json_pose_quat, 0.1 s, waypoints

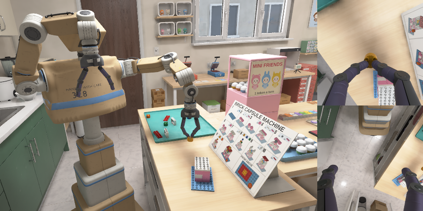R 342 -55 418, 0 0 -100, 0 100 0, 126, tips 0 -74 146, 0 74 147. L 489 349 131, 0 0 -100, 72 70 0, 6, tips 0 11 146, 0 -11 148. Base. Camera 1177 -339 629, -77 55 -33, 60 80 -4
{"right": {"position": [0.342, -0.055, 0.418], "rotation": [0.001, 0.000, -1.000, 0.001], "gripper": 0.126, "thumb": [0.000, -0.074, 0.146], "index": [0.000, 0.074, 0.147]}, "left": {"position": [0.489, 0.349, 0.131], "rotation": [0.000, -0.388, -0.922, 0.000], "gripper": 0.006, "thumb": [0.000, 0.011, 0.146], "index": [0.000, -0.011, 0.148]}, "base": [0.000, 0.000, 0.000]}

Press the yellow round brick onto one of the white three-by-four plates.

{"right": {"position": [0.343, -0.056, 0.418], "rotation": [0.000, 0.000, -1.000, 0.001]}, "left": {"position": [0.489, 0.348, 0.131], "rotation": [0.001, -0.383, -0.924, 0.000], "gripper": 0.000, "thumb": [0.000, 0.004, 0.143], "index": [0.000, 0.001, 0.143]}, "base": [0.052, -0.024, 0.000]}
